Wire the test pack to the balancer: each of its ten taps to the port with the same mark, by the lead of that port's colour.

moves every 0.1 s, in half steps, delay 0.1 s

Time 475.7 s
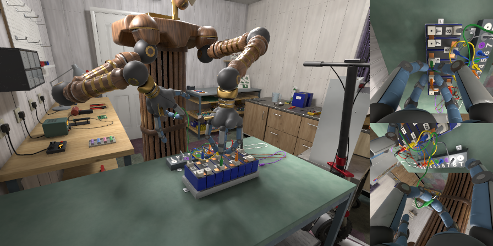C519 R492560444544571555421501561006t500487661i615500677m500513661r384500677e370535450 L541583417500600499405500531029t500524679i524500679m500476679r476499679e592473500

L480434543488522509500e542454534
L471454565479536513500e562462549
L464474584471546515500e575472561
L460480592467552516500e575476567
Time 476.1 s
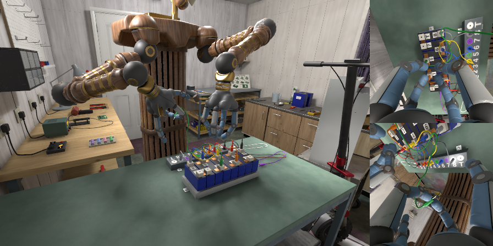C519 R492560444544571555421501561006t500487661i615500677m500513661r384500677e370535450 L535571427492599487414500551030t500525679i525500679m500475679r476500679e601462508

L456480594465554514500e567480565
L454482594461552512500e561486563
L454484594458550510500e557502559
R496496500 L456486592460548506500e569548559
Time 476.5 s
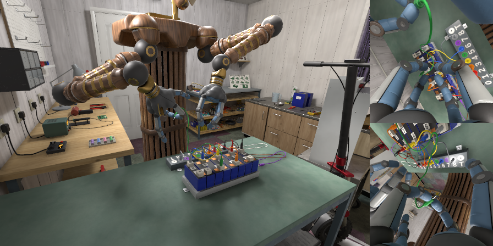C519 R492560444544571555421501561006t500487661i615500677m500513661r384500677e370535450 L525566446475590465440513578030t500525679i525500679m500475679r476500679e616455524

R494490498500498500500 L460486586460542504500e571580557
R507508512 L464486576462536502500
R526538535 L467486568464532500500
R536556548e518536507 L473490555470524499500
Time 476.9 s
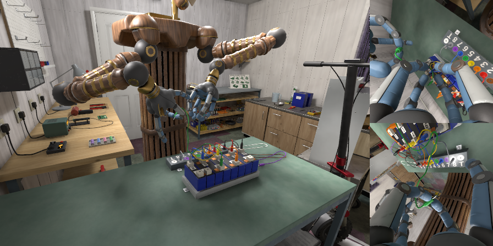C519 R493561446543571556421501561006t500487661i615500677m500513661r384500677e370535450 L515563463461577450465538586030t500525679i525500679m500475679r476500679e629468536

R538558550e518534507 L480492539478516499500
R538548550e520532503 L489496523488510501500
R538532552
R536506548 L500500502500500500500
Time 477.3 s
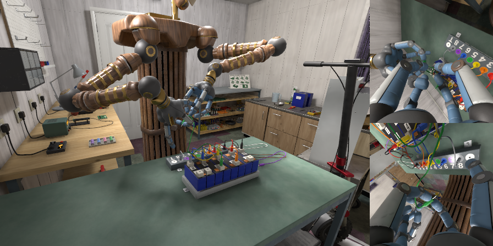C519 R501573457543570556420501561006t500487661i615500677m500513661r384500677e374543452 L511561469456570444475551583030t500525679i525500679m500475679r476500679e635478542

R530480541
R526466535
R524464533
R515472523
